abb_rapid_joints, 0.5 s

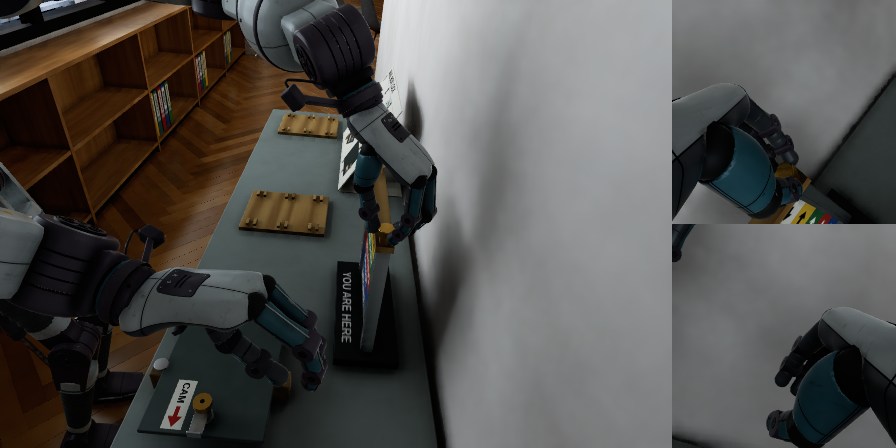R joints 15 105 -40 122 -24 -56 133, 579 -623 275, 59 -27 -76, 69 -32 65, 29, tips 21 33 153, 30 83 154, 6 83 155. L joints 102 -12 -91 61 64 -60 43, 733 -419 306, 0 0 -100, -80 60 0, 13, tips 26 -41 153, 35 -76 155, 8 -74 153. Torso joints 533. Base. Camera 554 -896 663, 17 79 -58, 98 -16 7
T_ROB_R: MoveAbsJ [14.7,104.9,-40.3,122.4,-24.2,-56.2,132.6], vmax, fine, tool0;
T_ROB_R: g_MoveTo 29.3;
T_ROB_R: Set_thumb [21.3,33.4,152.8];
T_ROB_R: Set_index [29.7,83.1,154.4];
T_ROB_R: Set_middle [5.5,83.0,154.6];
T_ROB_L: MoveAbsJ [101.8,-11.8,-90.8,61.5,63.5,-59.7,43.0], vmax, fine, tool0;
T_ROB_L: g_MoveTo 13.2;
T_ROB_L: Set_thumb [25.7,-41.5,152.8];
T_ROB_L: Set_index [34.5,-76.1,154.9];
T_ROB_L: Set_middle [7.9,-74.2,153.2];
Set_torso [532.8];
Set_base [0.0,0.0,0.0];

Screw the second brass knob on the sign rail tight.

T_ROB_R: MoveAbsJ [14.9,105.2,-40.4,122.5,-24.3,-56.2,133.0], vmax, fine, tool0;
T_ROB_R: g_MoveTo 29.1;
T_ROB_R: Set_thumb [21.5,33.4,152.6];
T_ROB_R: Set_index [29.7,82.7,154.4];
T_ROB_L: MoveAbsJ [102.3,-11.5,-91.0,61.3,66.0,-58.1,38.7], vmax, fine, tool0;
T_ROB_L: g_MoveTo 0.4;
T_ROB_L: Set_thumb [18.2,-71.7,139.8];
T_ROB_L: Set_index [30.5,-56.2,148.0];
T_ROB_L: Set_middle [8.2,-62.9,147.7];
Set_torso [531.7];
Set_base [0.1,-0.1,0.0];
